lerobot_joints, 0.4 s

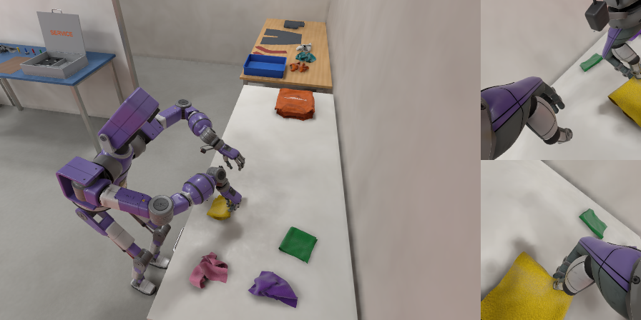R joints 110 -1 -86 71 -125 81 -111, 564 123 864, -20 -2 -98, 98 7 -20, 0, tips 14 36 125, 21 49 125, 8 52 126, -13 47 122. L joints 75 85 -49 128 42 -50 51, 515 315 942, 30 4 -95, -95 11 -29, 40, tips 15 -20 124, 21 -75 125, 4 -74 125, -12 -75 122. Torso joints 371. Base. Camera 897 -719 1956, -24 71 -66, 94 34 2
{"right_j1.pos": 110.4, "right_j2.pos": -0.6, "right_j3.pos": -86.2, "right_j4.pos": 71.5, "right_j5.pos": -124.9, "right_j6.pos": 80.9, "right_j7.pos": -110.7, "right_grip.pos": 0, "right_thumb_x.pos": 14.1, "right_thumb_y.pos": 35.5, "right_thumb_z.pos": 124.8, "right_index_x.pos": 20.9, "right_index_y.pos": 48.6, "right_index_z.pos": 125.1, "right_middle_x.pos": 7.5, "right_middle_y.pos": 51.8, "right_middle_z.pos": 126.4, "right_ring_x.pos": -12.8, "right_ring_y.pos": 47.3, "right_ring_z.pos": 121.9, "left_j1.pos": 74.6, "left_j2.pos": 84.9, "left_j3.pos": -49.1, "left_j4.pos": 127.7, "left_j5.pos": 41.9, "left_j6.pos": -50.1, "left_j7.pos": 50.7, "left_grip.pos": 41, "left_thumb_x.pos": 15.0, "left_thumb_y.pos": -19.5, "left_thumb_z.pos": 124.3, "left_index_x.pos": 21.3, "left_index_y.pos": -74.6, "left_index_z.pos": 124.9, "left_middle_x.pos": 4.1, "left_middle_y.pos": -74.1, "left_middle_z.pos": 125.2, "left_ring_x.pos": -12.3, "left_ring_y.pos": -74.8, "left_ring_z.pos": 121.6, "t1.pos": 371.2, "forward.pos": 0.0, "left.pos": 0.0, "turn_left.pos": 0.0}

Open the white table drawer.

{"right_j1.pos": 114.4, "right_j2.pos": 1.9, "right_j3.pos": -83.8, "right_j4.pos": 77.0, "right_j5.pos": -121.5, "right_j6.pos": 85.6, "right_j7.pos": -110.2, "right_grip.pos": 0, "right_thumb_x.pos": 19.9, "right_thumb_y.pos": 74.2, "right_thumb_z.pos": 105.2, "right_index_x.pos": 18.5, "right_index_y.pos": 27.1, "right_index_z.pos": 113.9, "right_middle_x.pos": 4.7, "right_middle_y.pos": 38.4, "right_middle_z.pos": 119.0, "right_ring_x.pos": -12.8, "right_ring_y.pos": 48.0, "right_ring_z.pos": 121.8, "left_j1.pos": 72.6, "left_j2.pos": 85.2, "left_j3.pos": -49.6, "left_j4.pos": 129.3, "left_j5.pos": 33.6, "left_j6.pos": -49.6, "left_j7.pos": 57.8, "left_grip.pos": 42, "left_thumb_x.pos": 15.2, "left_thumb_y.pos": -18.9, "left_thumb_z.pos": 124.3, "left_index_x.pos": 21.3, "left_index_y.pos": -74.6, "left_index_z.pos": 124.9, "left_middle_x.pos": 4.1, "left_middle_y.pos": -74.2, "left_middle_z.pos": 125.1, "left_ring_x.pos": -12.3, "left_ring_y.pos": -74.9, "left_ring_z.pos": 121.6, "t1.pos": 371.2, "forward.pos": 0.0, "left.pos": 0.0, "turn_left.pos": 0.0}
